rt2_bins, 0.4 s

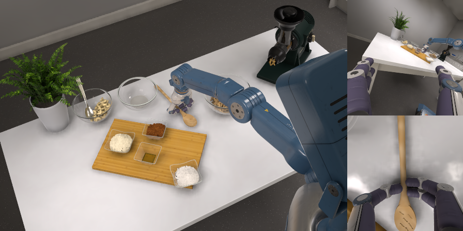R 658 -573 751, 12 -9 -99, -60 -80 0, 5, tips 0 -13 128, 12 9 130, -12 9 130. L 607 334 868, 42 -90 -9, -83 -42 37, 126, tips 0 75 145, 12 -74 147, -12 -74 147. Camera 250 531 2060, 24 -61 -75, -95 -31 -5

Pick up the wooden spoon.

0 129 127 145 125 125 128 255 128 128 128 128 128 128 128 128 128 128 128 128 128 128 128 0 128 128 128 128 128 128 128 128 128
